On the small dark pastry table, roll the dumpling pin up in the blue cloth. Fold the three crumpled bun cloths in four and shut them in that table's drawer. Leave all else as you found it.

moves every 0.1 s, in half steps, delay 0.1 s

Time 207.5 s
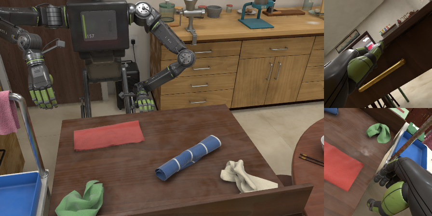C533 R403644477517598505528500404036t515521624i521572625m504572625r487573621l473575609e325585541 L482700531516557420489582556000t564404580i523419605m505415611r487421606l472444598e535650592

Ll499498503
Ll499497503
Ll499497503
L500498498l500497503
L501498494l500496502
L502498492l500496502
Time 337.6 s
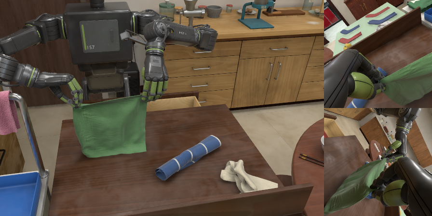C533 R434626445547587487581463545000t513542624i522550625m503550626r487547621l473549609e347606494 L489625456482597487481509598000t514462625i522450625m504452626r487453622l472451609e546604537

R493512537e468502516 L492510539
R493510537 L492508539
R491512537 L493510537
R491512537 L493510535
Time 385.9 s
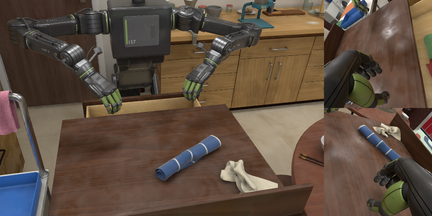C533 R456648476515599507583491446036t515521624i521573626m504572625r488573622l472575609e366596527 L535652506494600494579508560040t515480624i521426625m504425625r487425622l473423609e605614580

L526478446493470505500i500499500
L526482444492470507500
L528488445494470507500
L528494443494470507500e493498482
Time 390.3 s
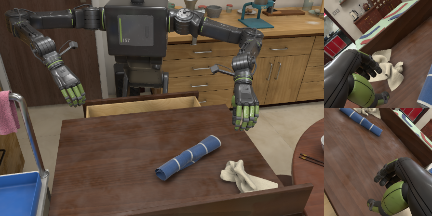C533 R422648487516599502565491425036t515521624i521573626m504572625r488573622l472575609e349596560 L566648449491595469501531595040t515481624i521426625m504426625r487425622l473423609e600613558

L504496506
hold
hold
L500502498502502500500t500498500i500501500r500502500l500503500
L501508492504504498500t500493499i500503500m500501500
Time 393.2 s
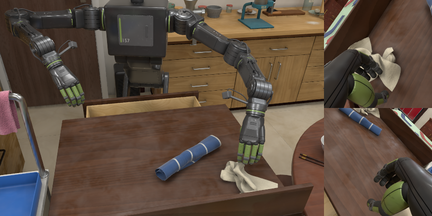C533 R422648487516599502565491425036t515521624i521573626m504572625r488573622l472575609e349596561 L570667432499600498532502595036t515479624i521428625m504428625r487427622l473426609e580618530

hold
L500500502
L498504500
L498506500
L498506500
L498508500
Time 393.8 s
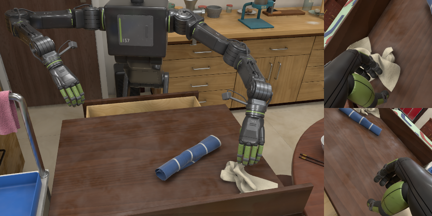C533 R422648487516599502565491425036t515521624i521573626m504572625r488573622l472575609e349596561 L570668432499600498532502595036t515479624i521428625m504428625r487427622l473426609e579619530

L498508500
L498508500
L498506498
L498506498
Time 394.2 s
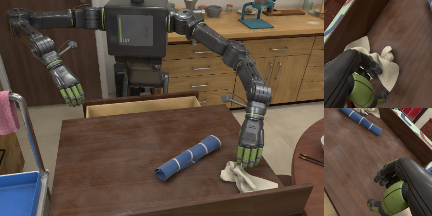C533 R422648487516599502565491425036t515521624i521573626m504572625r488573622l472575609e349596561 L570670432499600498532502595036t515479624i521428625m504428625r487427622l473426609e578620530

L498508500
L500508500
L500508500
L498506500
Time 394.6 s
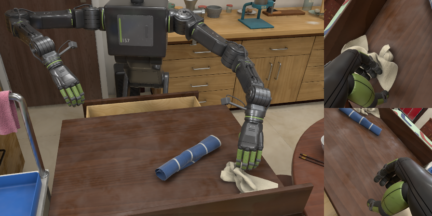C533 R422648487516599502565491425036t515521624i521573626m504572625r488573622l472575609e349596561 L569672431499600498532502595036t515479624i521428625m504428625r487427622l473426609e577620529

L498508500
L498508500
L498508500
L500498502
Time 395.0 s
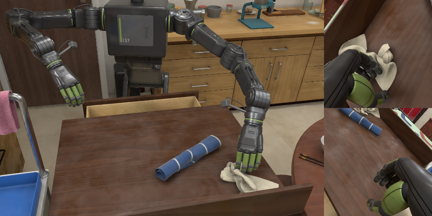C533 R422648487516599502565491425036t515521624i521573626m504572625r488573622l472575609e349596561 L569674430499600498532502595035t515479624i521429625m504428625r487427622l473426609e576621528

L500496504
hold
hold
hold
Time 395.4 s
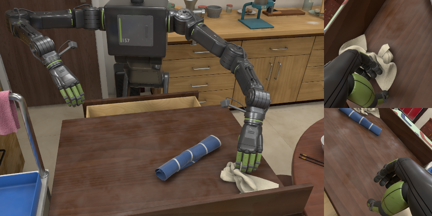C533 R422648487516599502565491425036t515521624i521573626m504572625r488573622l472575609e349596561 L569674430499600498532502595035t515479624i521429625m504428625r487427622l473426609e576621528

hold
hold
L500500502
hold
L498502502
Li500499501
hold
L500502502
hold
Li500498500
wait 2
Lt500496500i500505500m500504500r500506500l500504500
hold
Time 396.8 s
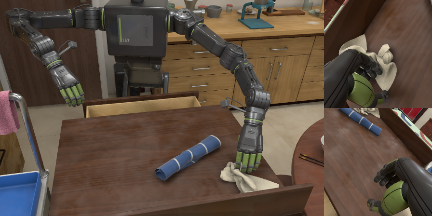C533 R422648487516599502565491425036t515521624i521573626m504572625r488573622l472575609e349596561 L569674430499600498532502595035t515479624i521429625m504428625r487427622l473426609e576622528

Lt500496500i500505500m500504500r500506500l500505500
Lt500497500i500506500m500504500r500506500l500505500
Lt500497500i500506500m500504500r500506500l500505500
Lt500497500i500506499m500504500r500506500l500505500
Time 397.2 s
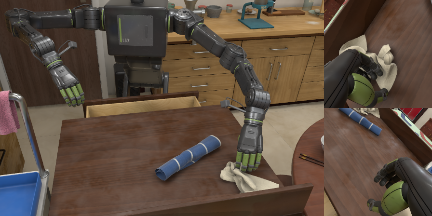C533 R422648487516599502565491425036t515521624i521573626m504572625r488573622l472575609e349596561 L569674430499600498532502595026t515474624i521433626m504433625r487435622l472432609e576621528

Lt500497500i500507499m500504500r500506500l500506500
Lt500496500i500506500m500504500r500506500l500506500
Lm500504500r500506499l500506500
Lt499502500i500505500m500504500r500506499l500506500
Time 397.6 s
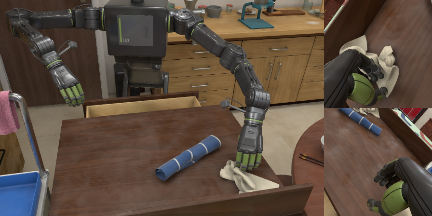C533 R422648487516599502565491425036t515521624i521573626m504572625r488573622l472575609e349596561 L569674430499600498532502595016t516470624i521440625m504438625r487442622l472439609e576621528

L500504504i500506499m500504500r500506500l500506500
Li500506499m500505500r500505500l500506500
Lt500501500i500505500m500505500r500505500l500506500
Li500504500m500505500l501505500
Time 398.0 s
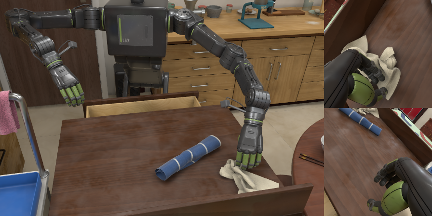C533 R422648487516599502565491425036t515521624i521573626m504572625r488573622l472575609e349596561 L569674430499600498532502595012t515472624i521446625m504443625r487450622l472446610e576621528

Li500505499m500505500
Li500505499m500505500
Lm500505500
Lt500495500i499500500m500500499
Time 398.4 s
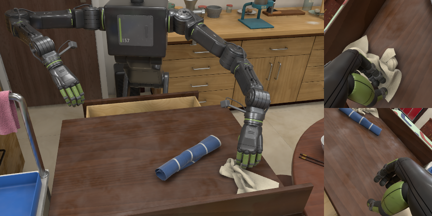C533 R422648487516599502565491425036t515521624i521573626m504572625r488573622l472575609e349596561 L569674430499600498532502595007t515472624i521451625m504450625r487453622l473451610e575621528

Lt501490498i499502499m500501499
Lt501486497i499504498m500502499
L500502504i500503499
hold
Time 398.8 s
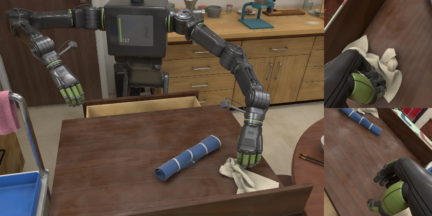C533 R422648487516599502565491425036t515521624i521573626m504572625r488573622l472575609e349596561 L569675430499600498532502595000t515465623i520456623m504452624r487453622l473451610e575622528

L500502502t501492498i500503499m500502500
hold
hold
Lt502492498
hold
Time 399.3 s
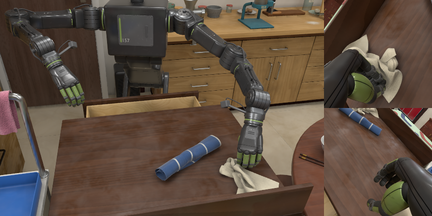C533 R422648487516599502565491425036t515521624i521573626m504572625r488573622l472575609e349596561 L569675430499600498532502595000t514463623i521455624m504455624r487453622l473451610e575622528

hold
Lm500501499
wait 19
L500498502t501493498i500502499m501500500r500499500l499499500
L498496504t501499499i500494501m500492501r500492501l498493500
L498492504t501506500i501485502m500486501r500487500l498485501
L498488504t501509501i501482502m500482501r500486500l500485500
L498484504498502498500i500480500r501492499
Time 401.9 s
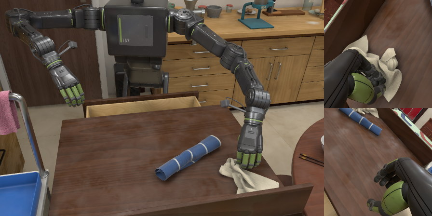C533 R422648487516599502565491425036t515521624i521573626m504572625r488573622l472575609e349596561 L569674430499600499532502595005t515466623i521448626m504445625r487443622l471441610e576621528

L498484506498502496500m500492500r500492500l501494499
L498486506495502492500i499495499l501495499
L499488508493504490500i500501500l501497500
L501490508491506491500i500502500
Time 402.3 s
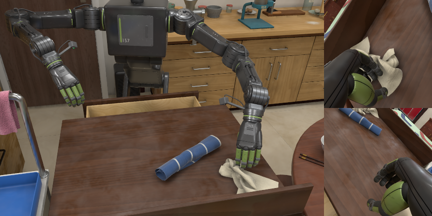C533 R422648487516599502565491425036t515521624i521573626m504572625r488573622l472575609e349596561 L569671431504600496534503594024t515472624i521432625m504434625r487434622l472432609e578621530

L499492508493506492500
L499494508495504492500
L498496506
L500496504498500498500
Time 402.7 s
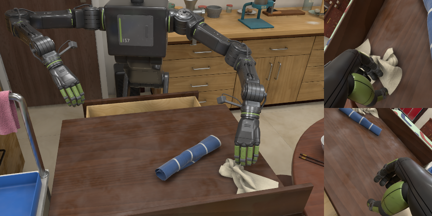C533 R422647487516599502565491425036t515521624i521573626m504572625r488573622l472575609e349596561 L569670432509599491537505593024t515473624i521434625m504434625r487433622l473431609e581620533

hold
hold
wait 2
L498500500
L498502496
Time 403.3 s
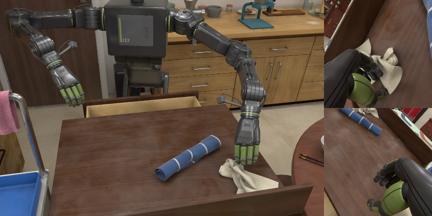C533 R422648487516599502565491425036t515521624i521573626m504572625r488573622l472575609e349596561 L569670432509599491537505593024t515473624i521434625m504434625r487433622l473431609e582620533

L498502494
L498502496
L498504498
L498506500
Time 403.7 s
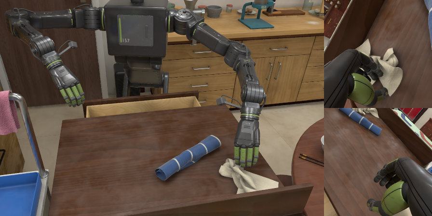C533 R422648487516599502565491425036t515521624i521573626m504572625r488573622l472575609e349596561 L569671431509599491537505593024t515473624i521434625m504434625r487433622l473431609e581621532

L498506500
L498506502
L500506502
L500506502
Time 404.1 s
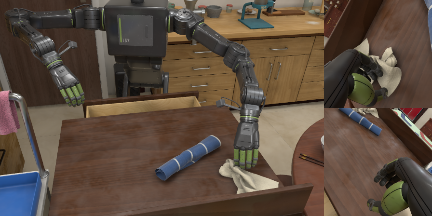C533 R422648487516599502565491425036t515521624i521573626m504572625r488573622l472575609e349596561 L569673431509599491537505593024t515473624i521434625m504434625r487433622l473431609e580622532

L500508502
L500508502
L500498502i500499501
hold
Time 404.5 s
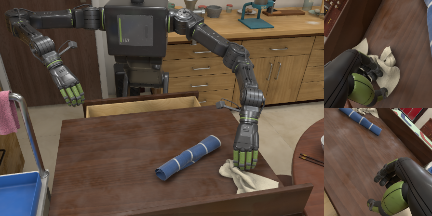C533 R422647487516599502565491425036t515521624i521573626m504572625r488573622l472575609e349596561 L569674431509599490537506593023t515473624i521435625m504434625r487433622l473431609e580622532

L500498502
hold
Li501498500
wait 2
L500500502
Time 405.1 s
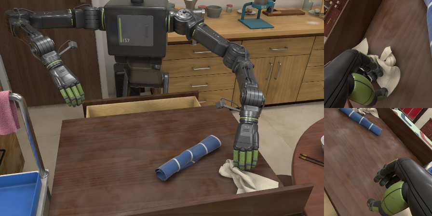C533 R422648487516599502565491425036t515521624i521573626m504572625r488573622l472575609e349596561 L569674431509599491537505593024t515473624i521434625m504434625r487433622l473431609e580622532

L500502502
L500504502
hold
L500504502i500498501
hold
Li499498501
hold
Li500497500
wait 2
L500506502498500500500i500497501
L500506502496500500500
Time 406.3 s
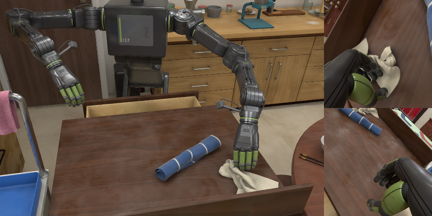C533 R422648487516599502565491425036t515521624i521573626m504572625r488573622l472575609e349596561 L569674431509599490537506593024t515473624i521434625m504434625r487433622l473431609e580623532

L502506504496500500500
hold
L500508502
Lt499501500
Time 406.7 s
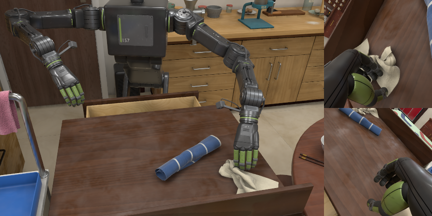C533 R421647487516599502565491425036t515521624i521573626m504572625r488573622l472575609e349596561 L569674431509599488537508593024t515472624i521433626m504434625r487433622l473431609e581623533

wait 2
Lt500496500i500505500m500504500r500505500l500505500
hold
L500506502i500506500m500504500r500505500l500505500
Lt500496500i500507499m500504500r500505500l500506500
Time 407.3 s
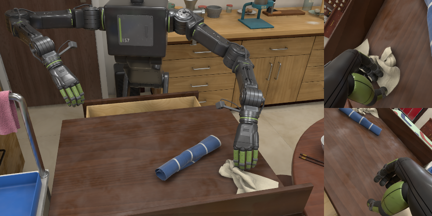C533 R421648487516599502565491425036t515521624i521573626m504572625r488573622l472575609e349596561 L569674430508599487537509592018t515470624i521436626m504437625r487438622l473436609e580623533

Lt500497500i500507499m500504500r500505500l500506500
L502508506t500497500i500507499m500504500r500505500l500506500
Lt500496500m500504500r500505500l500506500
L502508504t500496500i501500500m500504500r500506500l500506500
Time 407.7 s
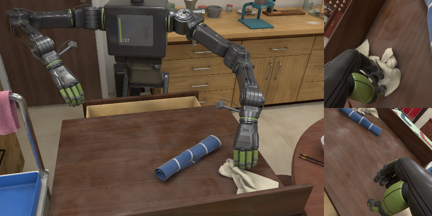C533 R421648487516599502565491425036t515521624i521573626m504572625r488573622l472575609e349596561 L569674430508599487537509592010t515466624i521441625m504442625r487444622l472443610e581623533

Lt500496500m500505500r500506500l500506500
Lt500496500i500499500m500505500r500506500l500505500
Lt500496500m500505500r500505500
Lt499495500m500505500
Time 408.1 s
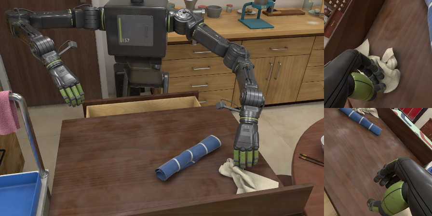C533 R421647487516599502565491425036t515521624i521573626m504572625r488573622l472575609e349596561 L569674430508599487537509592002t516462624i521441625m504448625r487451622l472450610e581623533

Lt499495500m500505500
Lt500495500
Lt500495500
Lr500499500l500499500
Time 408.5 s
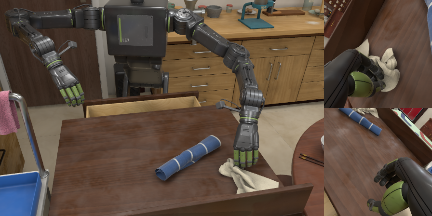C533 R421648487516599502565491425036t515521624i521573626m504572625r488573622l472575609e349596561 L569674430508599487537509592000t515458625i521441625m504452626r487453622l472451610e581623533

Lt500494497i500503499m500503498
Lt501488496i500507499m500505498r501500500l501500500
Lt501488496
Lt500491497i500507498r500501500
L502510506
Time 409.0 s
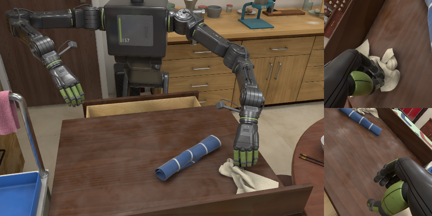C533 R421648487516599502565491425036t515521624i521573626m504572625r488573622l472575609e349596561 L569674430508599487537509592000t516451624i521442626m503454625r488453622l473450610e580623533

hold
hold
hold
L500508506
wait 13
L500502502502500500500
L500504504504498500500
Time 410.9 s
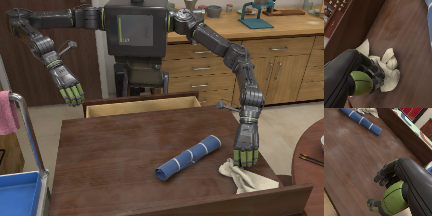C533 R421648487516599502565491425036t515521624i521573626m504572625r488573622l472575609e349596561 L569674430508599487537509593000t516451623i521442625m503454625r487453622l473451610e581623533

L500500506
L500496506504498500500
L500492504504496502500
L500488502504494502500
